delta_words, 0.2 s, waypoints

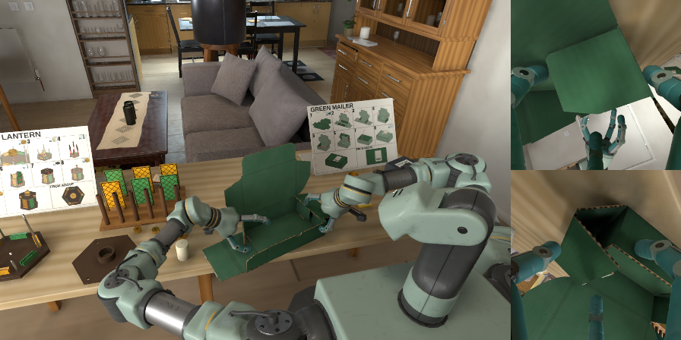R 225 707 809, -22 81 54, -84 12 -53, 88, tips 0 -51 147, 47 28 146, -43 25 147. L 1 745 763, 75 58 31, -40 3 92, 111, tips 0 63 147, 55 -32 146, -55 -32 147. Base. Camera 1605, 1 56 83, 100 -1 0

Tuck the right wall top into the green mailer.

R right 7 down 2 away 9 tipnear 5 cw 1 tipleft 5 open 1t500499500i499498500m499500500 L right 2 down 11 near 1 tipaway 1 open 16t500495500i530499492m500500500 B500500500
